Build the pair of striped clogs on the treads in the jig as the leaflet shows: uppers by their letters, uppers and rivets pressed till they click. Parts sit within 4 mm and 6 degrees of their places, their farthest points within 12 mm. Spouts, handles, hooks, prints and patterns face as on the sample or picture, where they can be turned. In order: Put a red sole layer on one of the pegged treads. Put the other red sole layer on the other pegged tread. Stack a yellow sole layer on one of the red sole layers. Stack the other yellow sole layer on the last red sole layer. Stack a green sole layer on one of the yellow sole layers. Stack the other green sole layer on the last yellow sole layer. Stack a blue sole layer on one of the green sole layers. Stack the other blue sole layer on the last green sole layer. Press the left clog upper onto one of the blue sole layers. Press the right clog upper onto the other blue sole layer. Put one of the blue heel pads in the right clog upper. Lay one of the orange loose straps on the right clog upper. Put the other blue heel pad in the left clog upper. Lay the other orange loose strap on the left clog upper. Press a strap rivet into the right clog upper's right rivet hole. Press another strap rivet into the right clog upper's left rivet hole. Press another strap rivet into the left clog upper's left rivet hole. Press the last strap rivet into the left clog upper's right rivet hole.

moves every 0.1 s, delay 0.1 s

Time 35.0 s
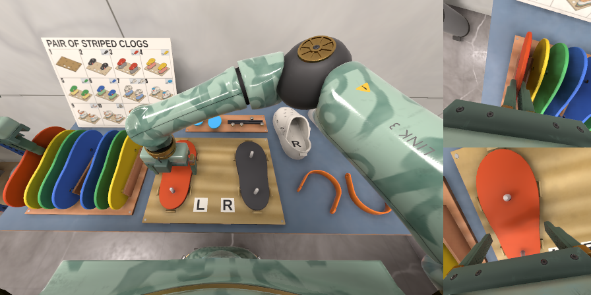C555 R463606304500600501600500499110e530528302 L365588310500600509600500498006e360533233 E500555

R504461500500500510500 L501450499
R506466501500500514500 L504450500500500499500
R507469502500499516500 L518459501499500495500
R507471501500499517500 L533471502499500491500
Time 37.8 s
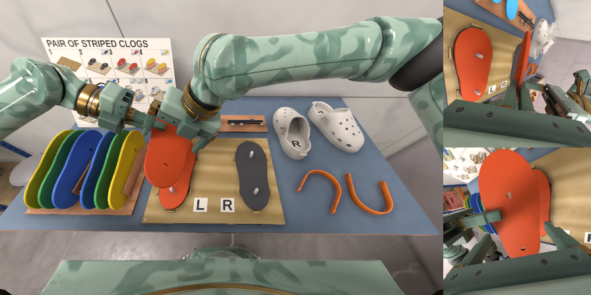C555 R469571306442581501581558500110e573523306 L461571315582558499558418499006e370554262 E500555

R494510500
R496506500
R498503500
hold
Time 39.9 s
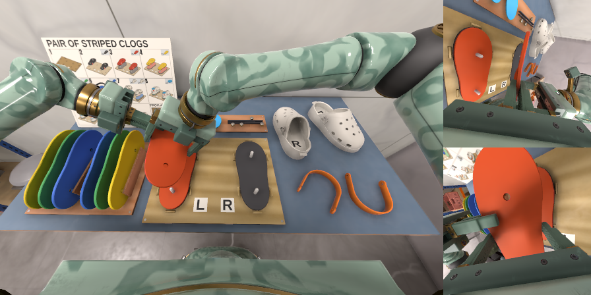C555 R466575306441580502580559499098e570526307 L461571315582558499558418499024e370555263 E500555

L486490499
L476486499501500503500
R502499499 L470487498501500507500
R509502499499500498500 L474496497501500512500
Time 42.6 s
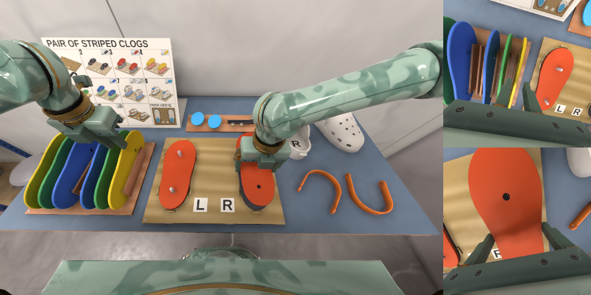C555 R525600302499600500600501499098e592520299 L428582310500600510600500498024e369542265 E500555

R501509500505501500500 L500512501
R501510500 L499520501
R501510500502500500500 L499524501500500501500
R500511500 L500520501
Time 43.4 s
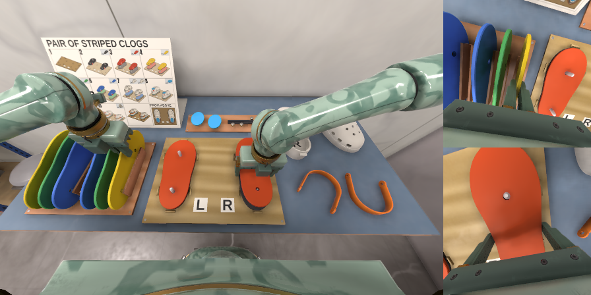C555 R525609302499600505600501499097e591525300 L427594310499600509600501498006e369547264 E500555

L500501499
R500500500
hold
hold
R500498500 L500500500
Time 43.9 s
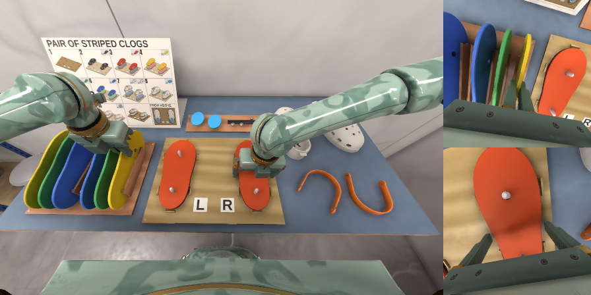C555 R525611302499600505600501499110e591527301 L427594310499600509600501498006e369547264 E500555

R500492500 L500493500
R499484500 L500484500
R496472499500500501500 L500469499
R490463499499500503500 L500457499
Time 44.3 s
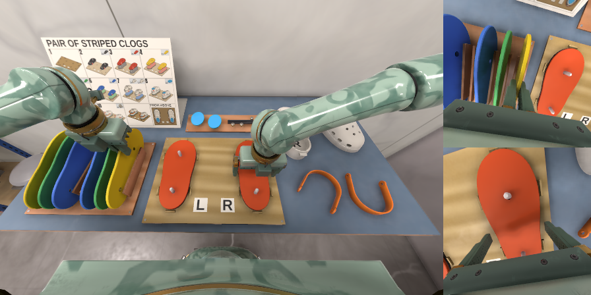C555 R525606302499600505600501499110e592521299 L427589310499600509600501498006e369544265 E500555

R475463500499500508500 L500451499
R461470502499500512500 L502452500499500499500
R455474502499499514500 L508460501499501494500
R453475502499499515500 L514471502499501489500
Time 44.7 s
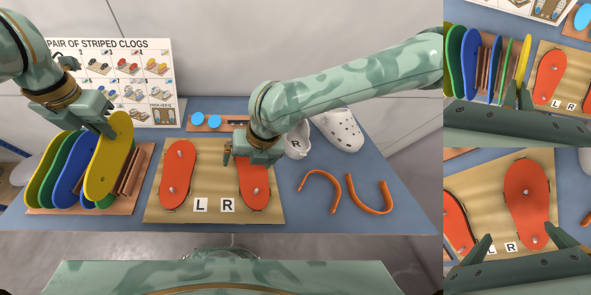C555 R515592303488599504599512499110e589516299 L427571311500600509600500498006e370536267 E500555

R453475502499499515500 L518486502498500486500
R453475502499499516500 L521499502498501484500
R453475502499500516500 L522506502498501483500
R454475502499500515500 L522507502499500482500e499519496
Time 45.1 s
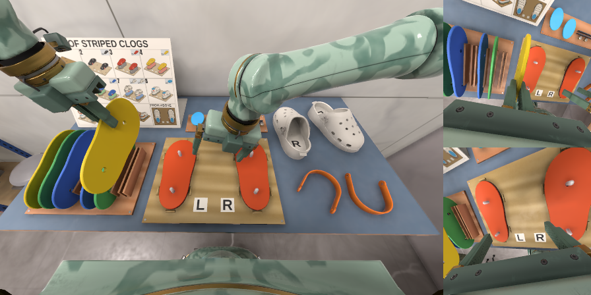C555 R494581304466594502594534500110e583517302 L435564311520598506598480497006e370536268 E500555

R456476502499499515500 L521506502499501482500
R460478502500499514500 L521506502499501483500
R471483502500500510500 L521506502498500483500
R482489501500500506500 L521506502498501483500
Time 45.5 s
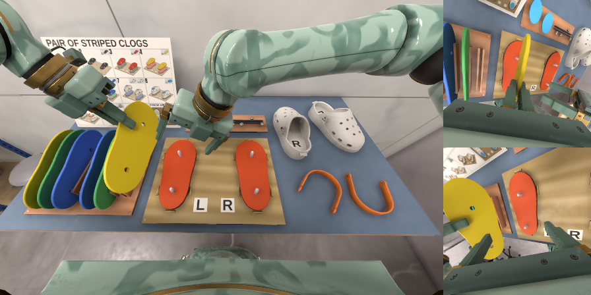C555 R473569305446584501584554500110e574519305 L446567312548588503588452497006e370545265 E500555

R491495500500500504500 L521506502499501483500
R497499500 L521506502499501482500
L521505502498500482500
L519504502498500484500
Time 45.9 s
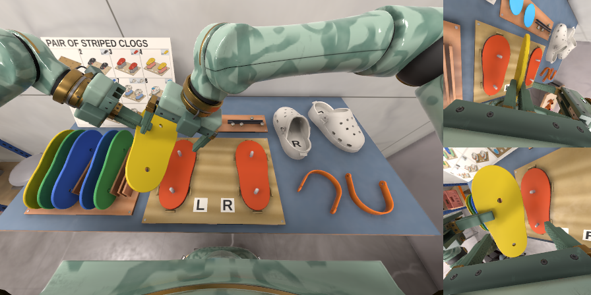C555 R470568305442581501581558500110e573520305 L455570314569572500572431498006e370552263 E500555

L516504502499500487500
L512503501500500490500
L506501500500500494500
hold
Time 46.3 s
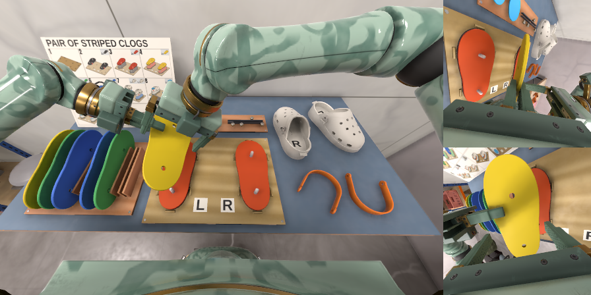C555 R470568305442581501581558500110e573520305 L461571315581558499558419499006e371557262 E500555

hold
R499504499
R498509499500500501500
R496514500500501502500
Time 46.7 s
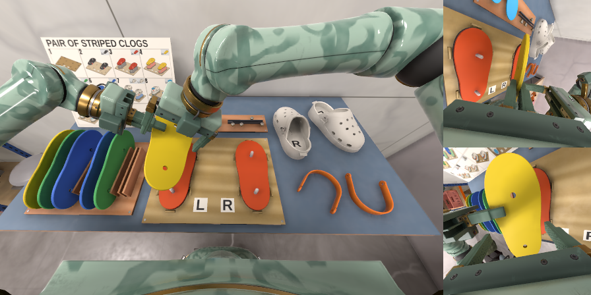C555 R469569305442581501581558500110e573522306 L462571315582558499558418499006e371557262 E500555

R494515501500501502500
R494512500
R496507499
R498503499
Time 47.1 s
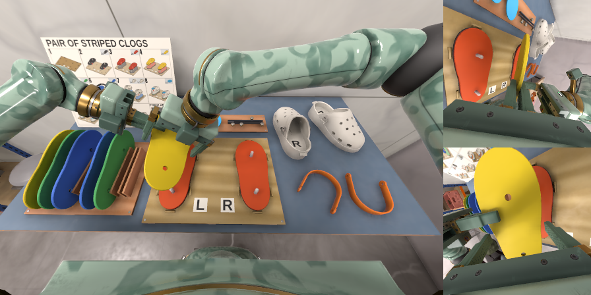C555 R467575305440580501580560499110e571526306 L462571315582558499558418499006e371557262 E500555

hold
hold
R500499499500500500487
hold
hold
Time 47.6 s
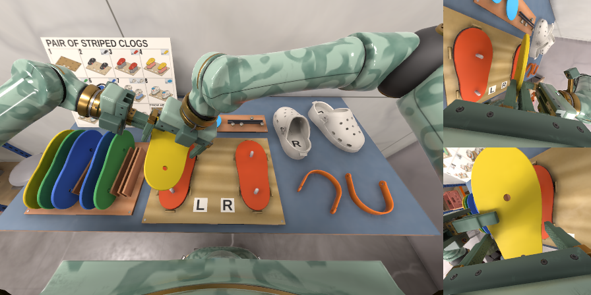C555 R467575305440580501580560499098e571526306 L462571315582558499558418499006e371557262 E500555

hold
hold
hold
L501500499500500500518
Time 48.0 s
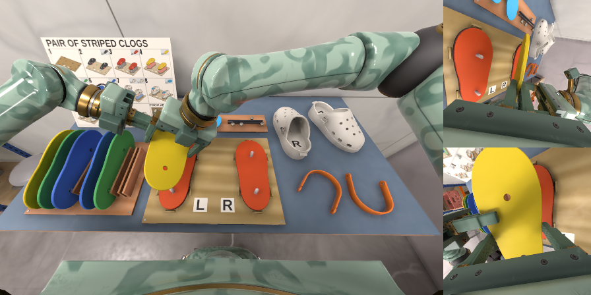C555 R467575305440580501580560499099e571526306 L462571315582558499558418499006e371557262 E500555

hold
hold
L500499500
L499498500
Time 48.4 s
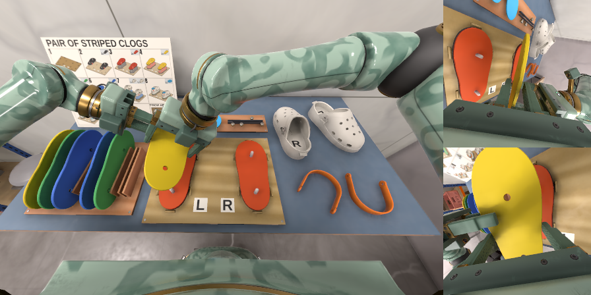C555 R467575305440580501580560499099e571526306 L462571315582558499558418499024e371557262 E500555

L494495499
L487491499
L475486500500500502500
R500500499 L464484500500500504500
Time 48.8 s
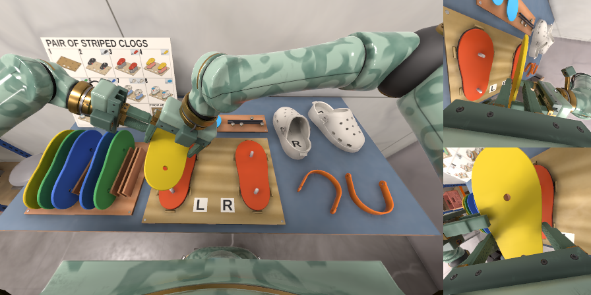C555 R467575305440580501580560499099e571526306 L455568315581559499559419499024e368553260 E500555

R499504499500500496500 L457494498501500509500
R497509498500500491500 L454506496501500514500
R496513498500500486500 L452511496501500516500
R496516498500500483500 L453512497502499517500
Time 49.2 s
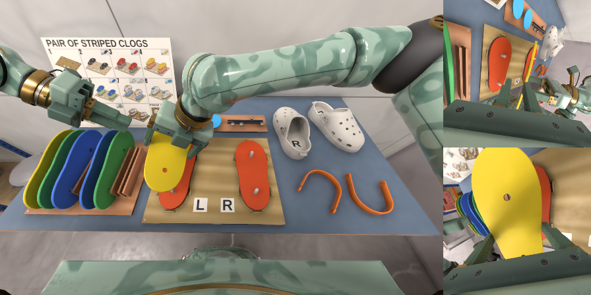C555 R466579305451587501587549499099e564522307 L436568314569572501572431498024e364545252 E500555

R495517497500500482500 L453512497502499518500
R495517497500500482500 L454512496502500518500
R495517498500500482500 L454511496502499517500
R496517498501500483500 L453511497501499517500
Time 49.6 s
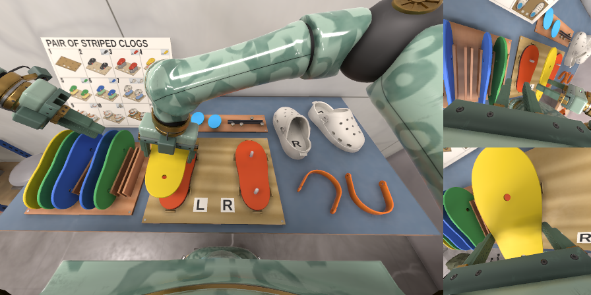C555 R464586304473596500596527499099e551519306 L418573312551586504586449497024e362541246 E500555

R497521497501500484500 L453511497501499518500
R499525498500500485500 L453510497502499518500
R500524499500500490500 L453510496502499517500
R501518499501499495500 L454510496501499517500
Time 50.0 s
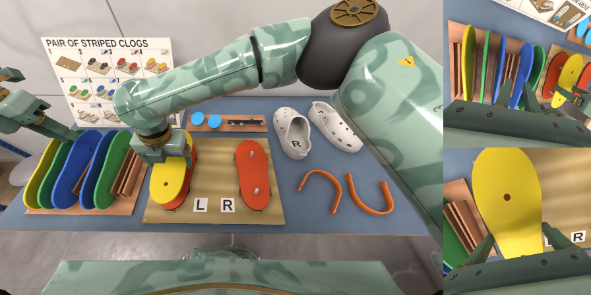C555 R462596303496600500600504499099e534519302 L397577311527596507596473497024e361537240 E500555

R501510499500499498500 L455509497501499517500
L458508497502500515500
L469505497501500511500
L481503498501499507500
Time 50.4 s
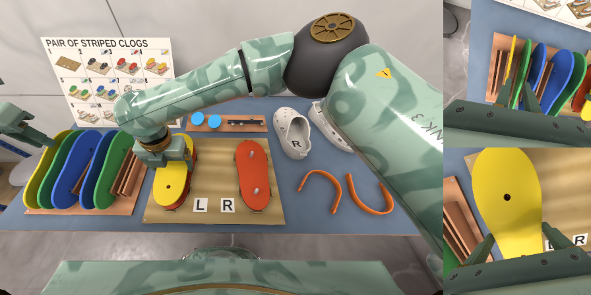C555 R463600303500600500600500500099e531522301 L377581310505600509600496498024e360533235 E500555

L491502499501500504500
hold
hold
L501499500
R501500500 L501500500
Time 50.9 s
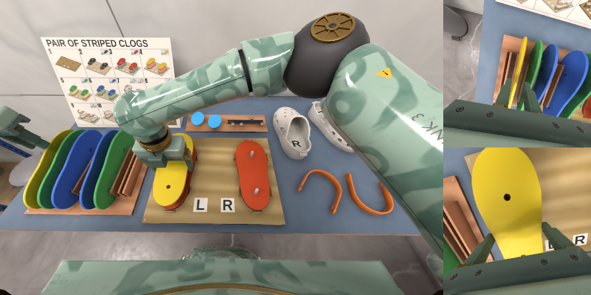C555 R463600303499600500600501500099e531522301 L374582310500600509600501498024e360532234 E500555

R501503501501502500500 L500505500
R502507501501503500500 L500512500
R501509500 L500519500
R501510500 L500522500
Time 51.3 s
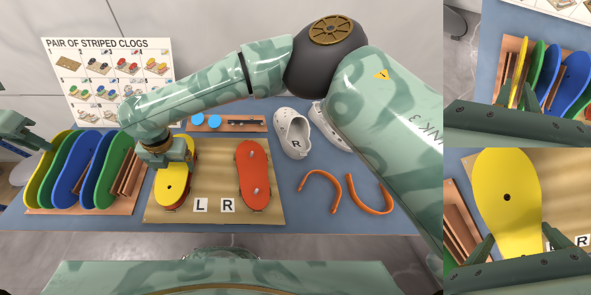C555 R463602304499600501600501497099e531523301 L374586310500600509600501498024e360532234 E500555

R500510500 L500520499
R500510500 L500513500500499500483
R500511499 L501506499
R500510499500500500512
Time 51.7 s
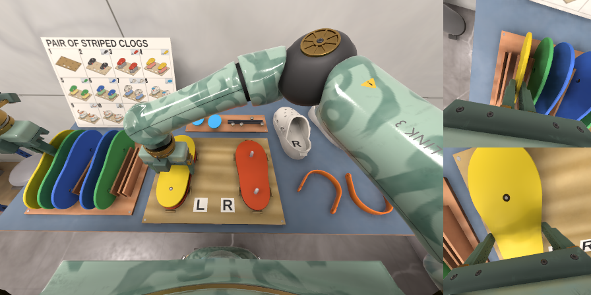C555 R463608304499600501600501497098e530527302 L374593310500600509600500499006e360533234 E500555

R501505500 L500501499
R501501500
R500500500
hold
hold
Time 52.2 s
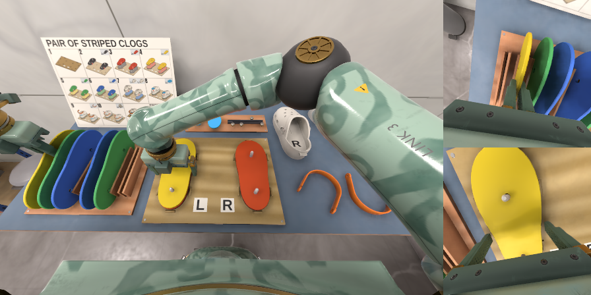C555 R463609304500600501600500497110e530528302 L374593310500600509600500499006e360533234 E500555

R500498500 L500500500
R500492500 L500493500
R500484500 L500482500
R502472500500500503500 L500466499
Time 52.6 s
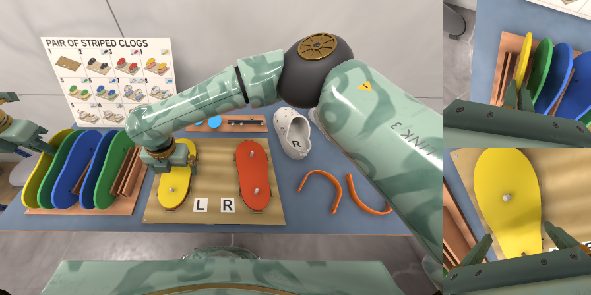C555 R463606304500600501600500497110e531525302 L374590310500600509600500499006e360533234 E500555

R503462499500500506500 L501453499
R504462500500500510500 L502447500
R505467501500500514500 L504449500500500499500
R507470501500499516500 L520461501499501494500
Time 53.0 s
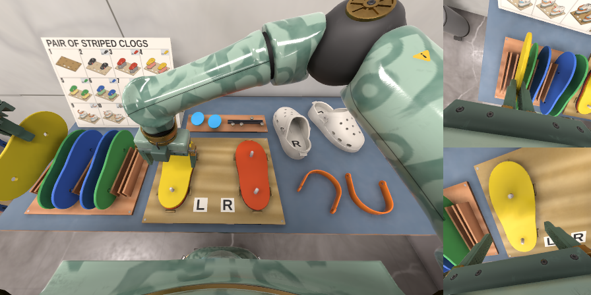C555 R465590304484599501599516497110e543517304 L374569310500600510600500499006e361533237 E500555

R507472501500499517500 L538475502498501489500
R506473501500499517500 L550491503498501485500
R506472501500499516500 L556503503498501483500
R506472501500499516500 L558507503498501482500e502507510
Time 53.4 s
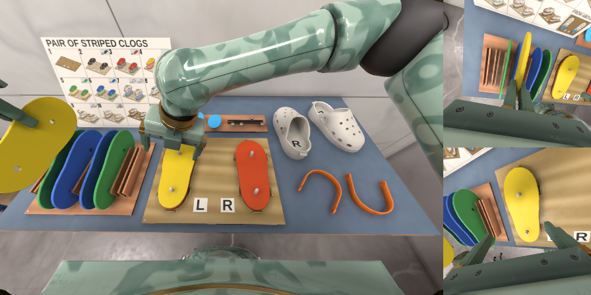C555 R467577305460592502592540499110e560517306 L394563311520598507598480498006e362538244 E500555

R506473501500499516500e536512500 L558507503498501481500
R506478500500499512500 L558507502498501481500
R504486500499500508500 L558508503498501481500
R501493500499500504500 L557507503499501481500
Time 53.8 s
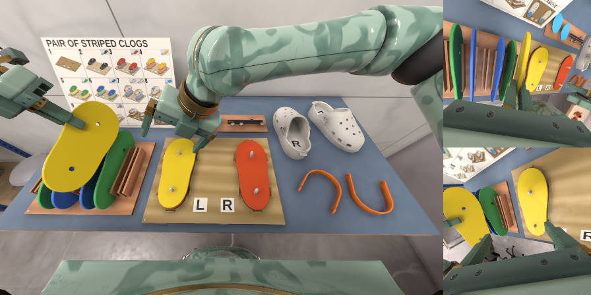C555 R470568305443582501582557500110e573520305 L419567312546589504589454497006e363543250 E500555

L557506502498501481500
L557506503498501481500
L556506503499501482500
L554505502499500482500
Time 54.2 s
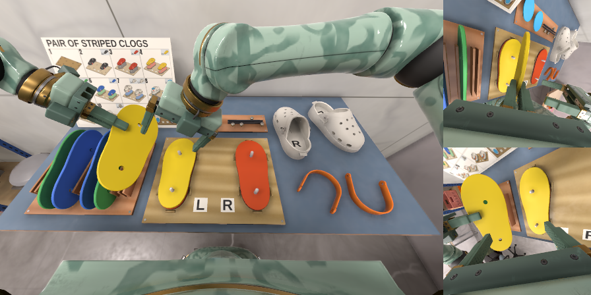C555 R470568305442582500582558500110e573521305 L444570314569573500573432498006e367552257 E500555

L550504502499500483500
L538503502499500488500
R500499500 L525502501499500492500
L512501500
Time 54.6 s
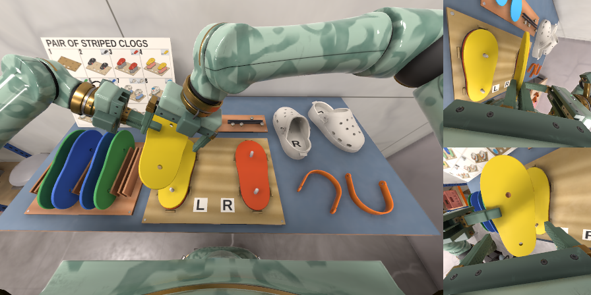C555 R470568305443582500582557500110e573521305 L460571314580560499560420499006e372560262 E500555

hold
L501500500501500499500
hold
hold
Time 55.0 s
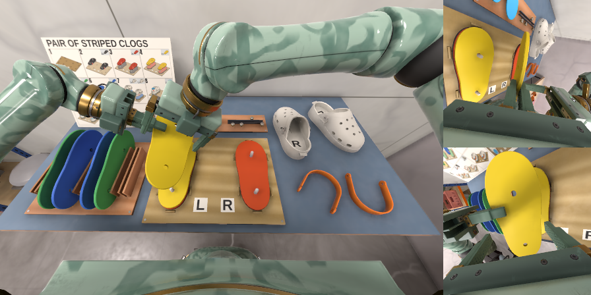C555 R470568305443582501582557500110e573521305 L462572315582558499558418499006e373562263 E500555

R499504500500500501500
R498510500500500503500
R496515501500501503500
R495516501500501503500
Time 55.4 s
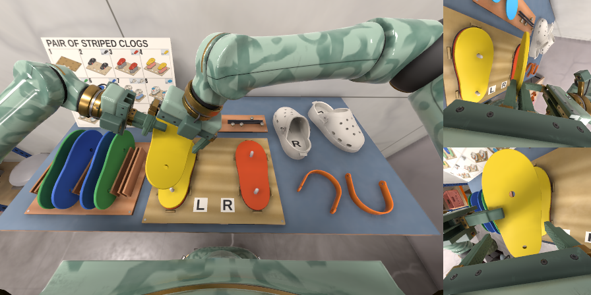C555 R469572306440580501580560499110e573525306 L462572315582557499557418499006e373562263 E500555

R495512500
R496507500
R497503500
R499501499
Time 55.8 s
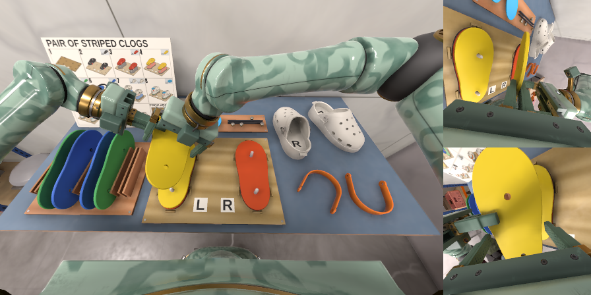C555 R467576306439579501579561499110e572528306 L462572315582557499557418499006e373562263 E500555

hold
hold
R500499500500500500488
hold
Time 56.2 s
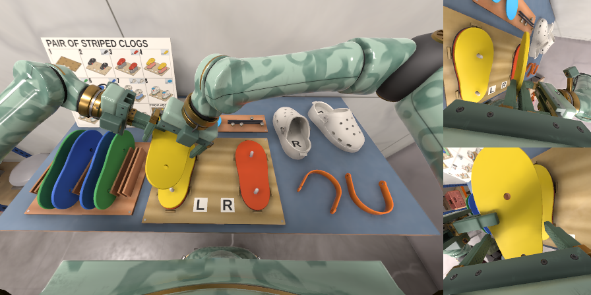C555 R467576306439579501579561499107e572528306 L462572315582557499557418499006e373562263 E500555

hold
R500499499500500500497
hold
hold
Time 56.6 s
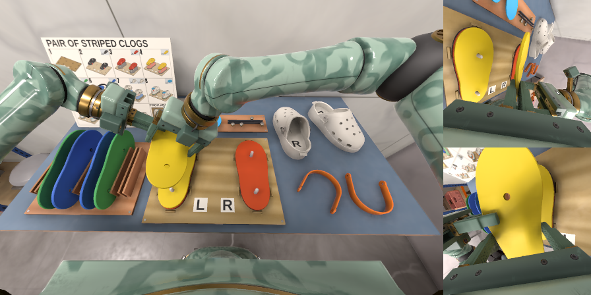C555 R467576306439579501579561499096e572528306 L462572315582557499557418499006e373562263 E500555

hold
hold
L500499499500500500518
hold
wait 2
